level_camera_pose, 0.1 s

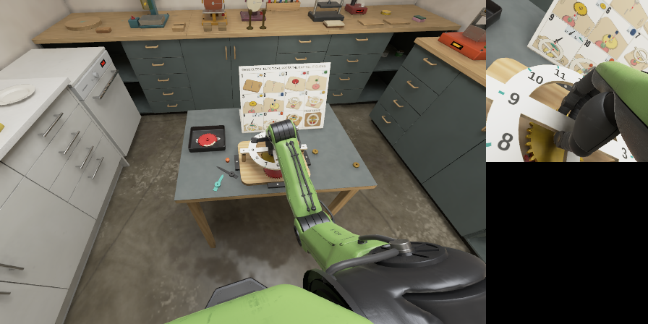R 110 583 520, 3 100 1, 3 -1 100, 19, tips 15 32 124, 23 64 125, 6 66 125, -10 43 56. Base. Camera 669, 0 79 61, 100 0 0
R528646380503600501503499600019t500500500i500500500m500500500r500500500 B500500500

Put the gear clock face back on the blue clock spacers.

R528647380503600501503498600004t503524491i498485495m499489496r500499501
